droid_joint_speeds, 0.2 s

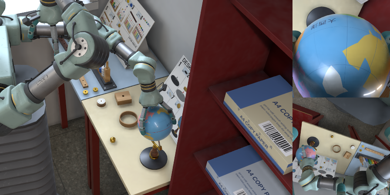R joints 128 9 -65 105 -92 132 152, 252 6 611, 0 0 -100, 0 100 0, 142, tips 0 -82 147, 71 41 147, -71 41 147. L joints 85 4 -97 63 -105 68 13, 611 -93 220, 14 -37 -92, 89 -37 28, 135, tips 0 75 148, 65 -37 147, -66 -38 147. Torso joints 497. Base. Camera 164 -1197 1533, 24 67 -70, 96 -28 7

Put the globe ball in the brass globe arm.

[0.00, 0.00, 0.00, 0.00, 0.00, 0.00, 0.00, 0.00, 0.000, 0.000, 0.000, 0.000, 0.000, 0.000, 0.000, 0.000, 0.000, -0.17, -0.18, -0.01, -0.34, 0.01, -0.10, -0.13, 0.15, 0.000, 0.000, 0.000, 0.000, 0.000, 0.000, 0.000, 0.000, 0.000, 0.000, 0.000, 0.000, 0.00]
